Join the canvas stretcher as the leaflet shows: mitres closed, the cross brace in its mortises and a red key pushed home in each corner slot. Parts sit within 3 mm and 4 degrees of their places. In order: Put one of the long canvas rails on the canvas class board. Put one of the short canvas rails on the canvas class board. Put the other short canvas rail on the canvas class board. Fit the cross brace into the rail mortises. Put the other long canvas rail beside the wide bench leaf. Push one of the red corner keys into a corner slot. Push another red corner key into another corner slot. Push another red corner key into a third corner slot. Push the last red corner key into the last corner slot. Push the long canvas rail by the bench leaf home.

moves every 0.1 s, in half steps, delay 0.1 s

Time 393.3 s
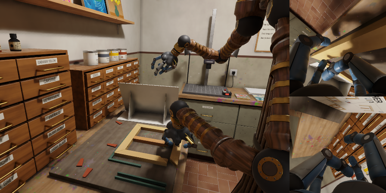C517 R527555575448579533433439542006t500534622i535500679m500560679r465500679e649525604 L547630459512587547477548416006t500466622i541500679m500440679r464499678e575566329

Li513500501
Li513500500
Li513500500
Li513500499
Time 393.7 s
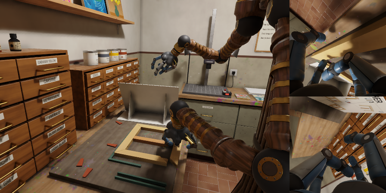C517 R527555575448579533433439542005t500534622i535500679m500560679r465500679e649525604 L547630459512587547477548416006t500465621i556500680m500440679r465500678e575566329

Li513500499
Li511500499
L501492497
L501482497
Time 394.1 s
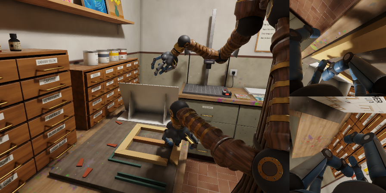C517 R527555575448579533433439542006t500534622i535500679m500560679r465500679e649525604 L547630459512587547477548416006t500465621i571500679m500440679r465500678e575566329

L504472498500496500500
L504466498500492500500
L506474494500482500500
L510484493500470500500e524496485
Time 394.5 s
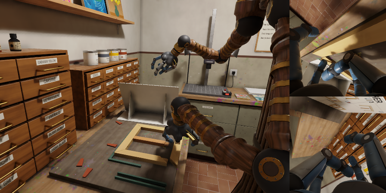C517 R527555575448579533433439542005t500534622i535500679m500560679r465500679e649525604 L547625459511588547480548415006t500465622i575500679m500440679r465500678e575566328

L513492491500456500500e513486473
L516498487500446500500e502480470
L517500489501442502500e503484476
L515500490503442501500e501490488
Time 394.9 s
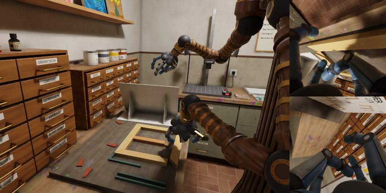C517 R527555575448579533433439542006t500534622i535500679m500560679r465500679e649525604 L549623457496588548507548413006t500465621i575500679m500440679r465500678e579563323

L513498491502452499500e478488493
L512500493500462500500e432476500
L511500494500468500500e394462509
L508500494500468500500e378458522
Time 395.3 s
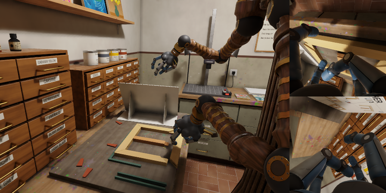C517 R527555575448579533433438542005t500534622i535500679m500560679r465500679e649525604 L551623456478587544538549422006t500466622i575500679m500440679r465500678e573560321

L508498494500468500500e379460538
L509498495500468500500e391466552
L510500497500468500500e410476557
L512500496501464502500e436494562
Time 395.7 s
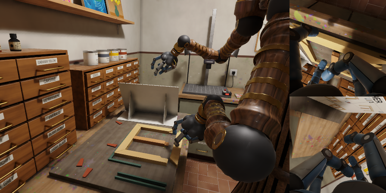C517 R526555575448579533433439542005t500534622i535500679m500560679r465500679e649525604 L552623454468587537556549433006t500465621i575500679m500440679r465500678e548551328

L514500492501452502500e475524563
L514498492500446500500e511548558
L512498493500448500500e542560545
L511504494498456501500e554556532
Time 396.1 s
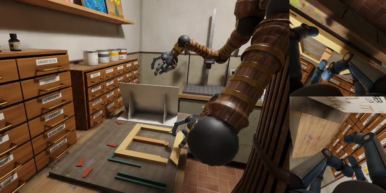C517 R527555575448579533433439542006t500534622i535500679m500560679r465500679e649525604 L554623453457587526575550456006t500466622i575500679m500440679r465500678e541555341

L509510495498470501500e542540523
L504518495498484501500e517520516
L501530497e490502515
L501532497500498500500e476492515
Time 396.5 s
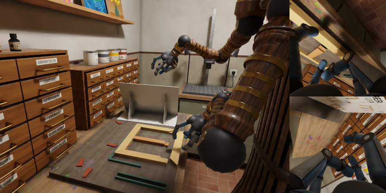C517 R527555575448579533433438542005t500534622i535500679m500560679r465500679e649525604 L555625452452587514583550475006t500465621i575500679m500440679r465500678e549563346

L501524497e477490512
L502512499e485492506
L497504499e492496502
L491500500
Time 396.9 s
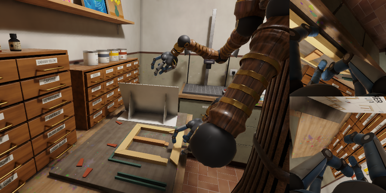C517 R527555575448579533433439542006t500534622i535500679m500560679r465500679e649525604 L555631452452587514583550476006t500465622i575500679m500440679r465500678e545562349

L483498502
L477498503
L473500505
L471500509
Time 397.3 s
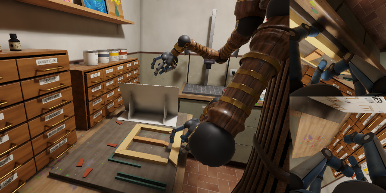C517 R527555575448579533433439542005t500534622i535500679m500560679r465500679e649525604 L551631453452587514583550475006t500465622i575500679m500440679r465500678e544561348

L471500509
L473498505
L480498504
L483498502
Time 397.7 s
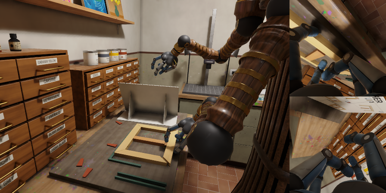C517 R527555575448579533433439542006t500534622i535500679m500560679r465500679e649525604 L545631455452587514583550475006t500465621i575500679m500440679r465500678e543560348

L488500502
L493500499
L497498499
Li500499500r500499501
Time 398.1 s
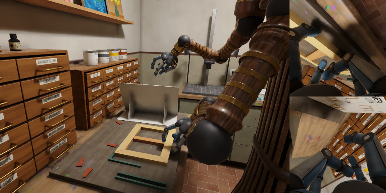C517 R527555575448579533433439542005t500534622i535500679m500560679r465500679e649525604 L542631456452587514583549475006t500466622i575501679m500440679r465501678e542560348

Li500497500r500497501
L499500498i500496500r500496501
Li500495500r499494501
Lr499494501
L501500497i500495500r499493500
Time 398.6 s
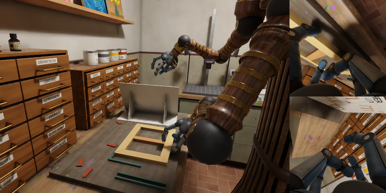C517 R527555575448579533433438542005t500534622i535500679m500560679r465500679e649525604 L542631456453587514583549475006t500465621i575500679m500440679r466501679e542560348

L509498495
L511494494
L509488495i500503500r500504499
L504476498r501509499
